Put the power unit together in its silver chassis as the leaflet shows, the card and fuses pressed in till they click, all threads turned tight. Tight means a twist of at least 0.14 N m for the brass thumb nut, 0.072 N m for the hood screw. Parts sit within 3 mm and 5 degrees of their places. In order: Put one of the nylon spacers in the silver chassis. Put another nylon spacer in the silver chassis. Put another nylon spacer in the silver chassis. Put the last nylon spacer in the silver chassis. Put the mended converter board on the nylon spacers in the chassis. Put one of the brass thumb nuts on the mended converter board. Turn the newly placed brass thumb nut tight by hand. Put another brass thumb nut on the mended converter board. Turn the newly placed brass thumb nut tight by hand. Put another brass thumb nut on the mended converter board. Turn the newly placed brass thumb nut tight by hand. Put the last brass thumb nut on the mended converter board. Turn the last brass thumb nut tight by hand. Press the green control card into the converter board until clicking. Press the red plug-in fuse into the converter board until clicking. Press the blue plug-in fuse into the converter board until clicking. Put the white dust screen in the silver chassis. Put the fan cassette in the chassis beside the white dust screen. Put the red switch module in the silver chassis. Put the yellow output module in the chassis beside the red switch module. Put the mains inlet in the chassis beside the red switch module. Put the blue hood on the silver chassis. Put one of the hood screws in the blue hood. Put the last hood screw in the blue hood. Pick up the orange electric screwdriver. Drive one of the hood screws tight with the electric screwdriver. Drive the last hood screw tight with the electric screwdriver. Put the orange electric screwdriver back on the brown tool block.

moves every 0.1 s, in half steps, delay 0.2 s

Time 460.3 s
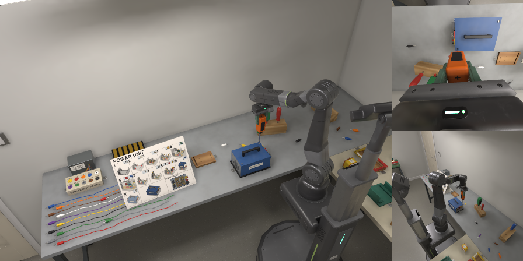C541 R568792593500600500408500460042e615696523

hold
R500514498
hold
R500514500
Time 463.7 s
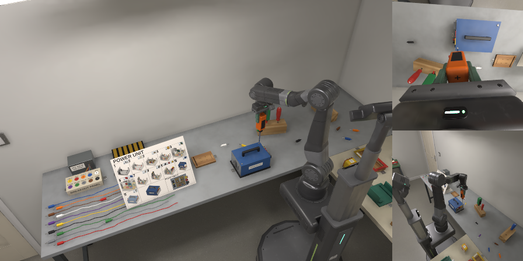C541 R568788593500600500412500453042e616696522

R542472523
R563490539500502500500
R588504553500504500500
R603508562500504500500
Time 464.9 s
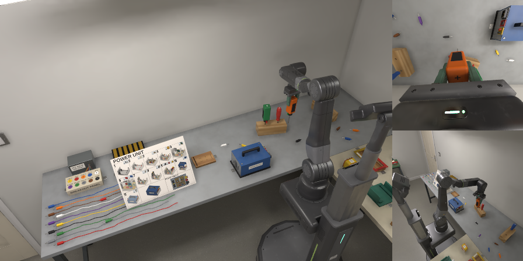C541 R620787625499600500409499458042e621698535

R615508569502504500500
R615508569500504500500
R617510567500504498500
R615510567500504498500
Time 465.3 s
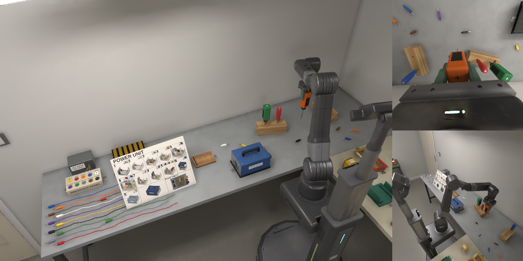C541 R645789640499600500408499461042e627702551

R615508567502504498500
R613508569502504498500
R611508567
R605508562500504500500
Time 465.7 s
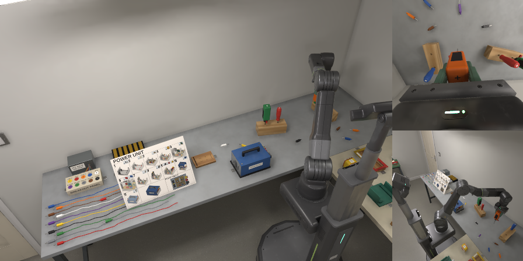C541 R670791655500600500407500464042e636711568

R594506555
R579506546502504498500
R559510535
R542514523
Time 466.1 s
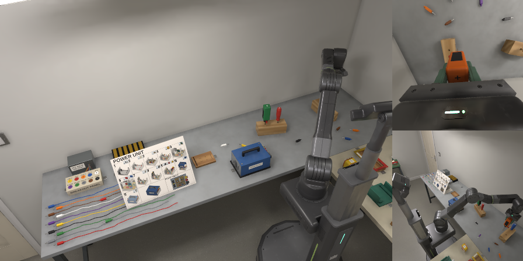C541 R692794668499600499406499466042e648726584

R523516512500500500500
R506514502
R498506498
hold
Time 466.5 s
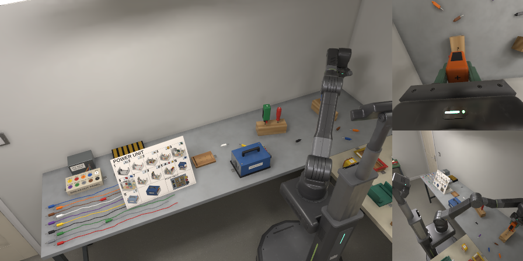C541 R700797673500600500406500467042e654736591

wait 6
R498496496
R496496494
R494494494
hold
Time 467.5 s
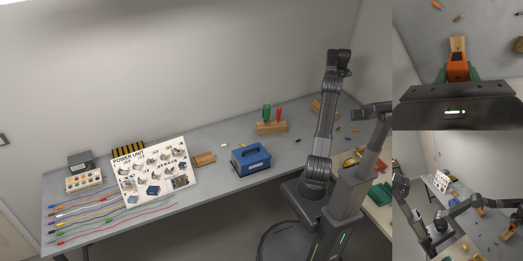C541 R700798673500600500406500467042e654736592

hold
hold
hold
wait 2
R500502496
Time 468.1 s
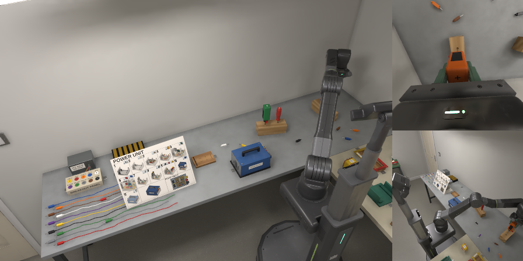C541 R699798672500600500406500467042e654735591

R500510496
R500516496
R500520498
R498526498
R498532496
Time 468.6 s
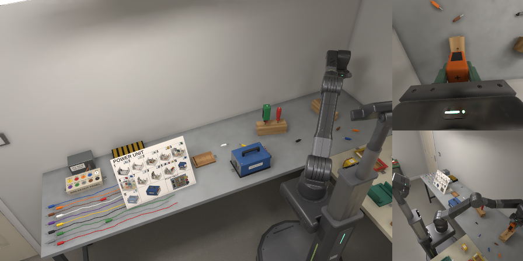C541 R699801672500600500406500467042e654735591

R498544496
R500562498
R500570502
R498528498
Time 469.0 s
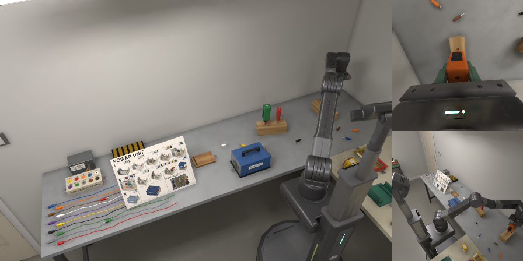C541 R699804672500600501406501467042e654735591

R496512494
R498506496502500500500
R498502498
hold
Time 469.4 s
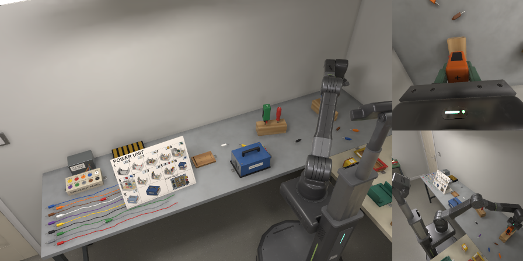C541 R699816672500600500406500467042e655738593

hold
hold
R498498496500500500518
hold
hold
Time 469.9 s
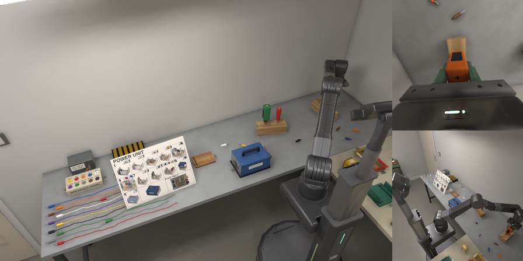C541 R699816672500600500406500467042e655738593

hold
R500494498
R500486498
R498470498
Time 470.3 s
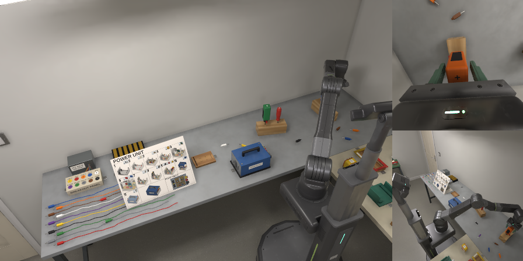C541 R699816672500600500406500467060e655738593

R498452498
R498442498
R498446496
R498458496
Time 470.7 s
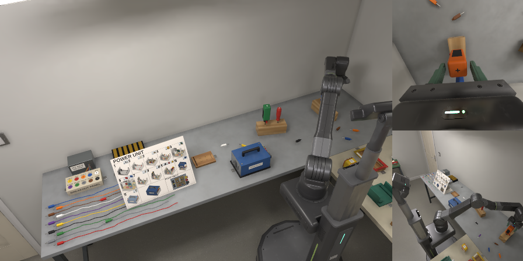C541 R699809673500600500406500467060e655737592

R498472498
R500482498
hold
hold
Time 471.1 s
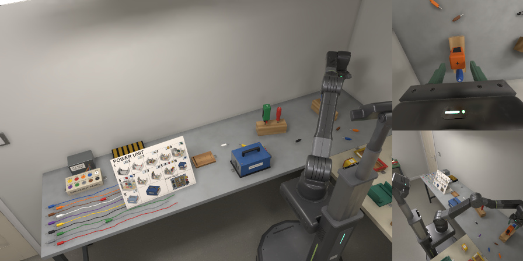C541 R699801672500600500406500467060e654736591

hold
R498490498500500500540
R496478496500500500540
R495458492502500500540
R493440483502500500540
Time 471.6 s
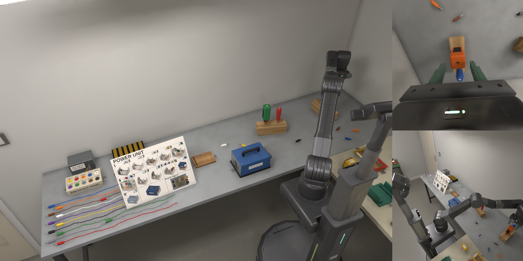C541 R700800672500600500406500467060e655736591

R488434469500500500520
R483440457
R481450454
R485462461
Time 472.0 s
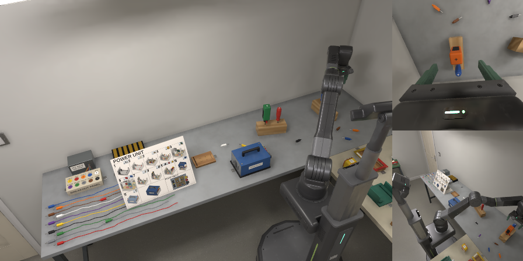C541 R698790669499600500406500467109e653731588

R488476471
R493486481
R497492490
hold
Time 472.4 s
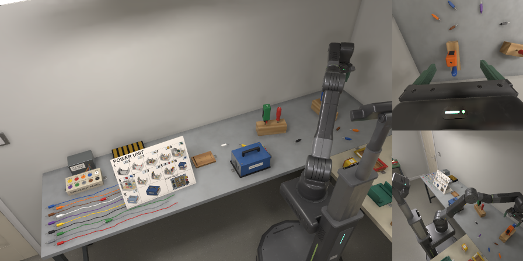C541 R695782662500600500406500467109e650723580

hold
R498498498
hold
hold
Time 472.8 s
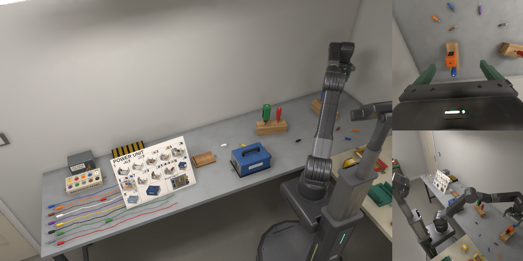C541 R695781661499600500406499467109e650722579

hold
hold
hold
hold
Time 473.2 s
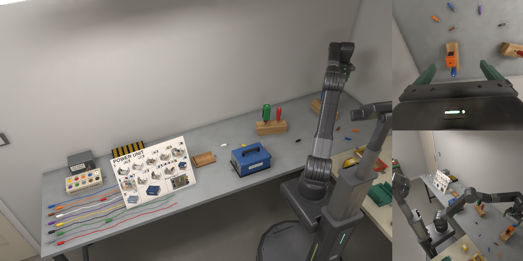C541 R695781661499600500406499467109e650722580

hold
hold
hold
hold
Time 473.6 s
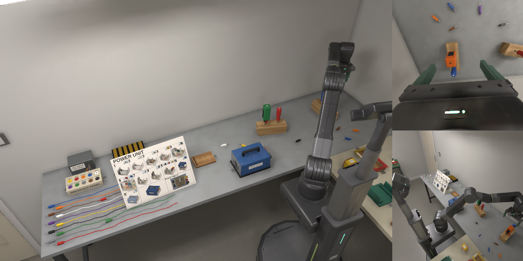C541 R695781661499600500406499467109e650722580

done
